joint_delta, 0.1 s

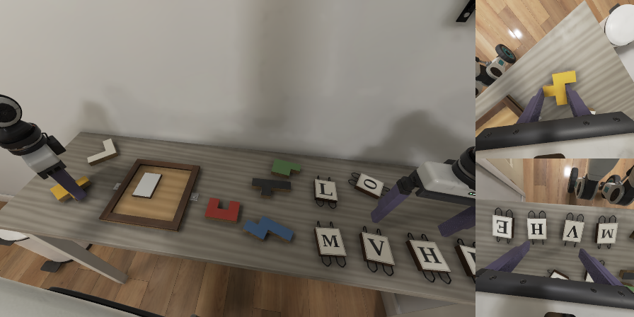R joints 101 63 -108 110 -88 81 -134, 427 -308 833, 0 0 -100, 0 100 0, 128. L joints 73 91 -87 99 88 -77 -18, 356 532 786, 0 0 -100, 43 90 0, 54. Torso joints 292. Base. Camera 147 18 1260, 66 15 -74, 23 -97 0

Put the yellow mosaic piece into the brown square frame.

L514506522510505464506488 B500500500
